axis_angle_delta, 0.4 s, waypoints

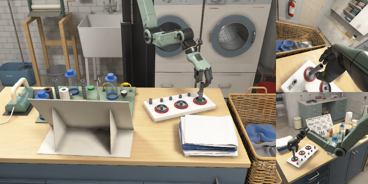R 644 298 1012, 1 4 -100, 89 46 2, 40, tips 19 27 149, 31 86 150, 8 86 150, -13 48 79. Camera 1926 -94 1725, -86 3 -51, 5 100 -2

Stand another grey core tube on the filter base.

position: -0.8 -4.4 3.4; rotation: -0.17 0.52 0.84 0.3; gripper: 4.5; thumb: 0.0 -0.3 0.0; index: 0.0 0.2 0.0; middle: 0.0 0.3 0.0; ring: 0.0 0.0 0.1
